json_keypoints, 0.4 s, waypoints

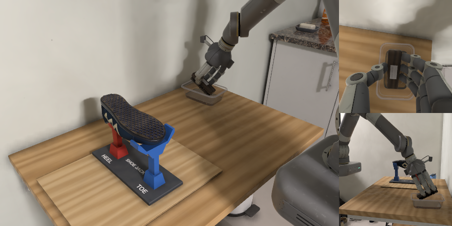R 748 -197 97, 49 10 -87, 20 -98 0, 28, tips 0 -31 175, 30 21 177, 0 21 177, -30 20 177. Base. Camera -94 613 588, 70 -52 -49, -60 -80 -1
{"arm": {"points": [689.3, -209.9, 200.7, 743.0, -174.0, 96.7, 752.7, -221.0, 96.6], "thumb": [0.0, -30.5, 175.4], "index": [30.3, 21.4, 177.3], "middle": [0.0, 20.8, 177.3], "ring": [-30.3, 20.2, 177.3]}, "base": [0.0, 0.0, 0.000]}

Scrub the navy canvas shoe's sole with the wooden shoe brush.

{"arm": {"points": [688.6, -209.6, 176.9, 744.0, -181.1, 73.0, 750.7, -213.7, 73.0], "thumb": [0.0, -6.4, 167.4], "index": [30.3, 8.7, 172.5], "middle": [0.0, 7.1, 172.5], "ring": [-30.3, 6.9, 172.1]}}
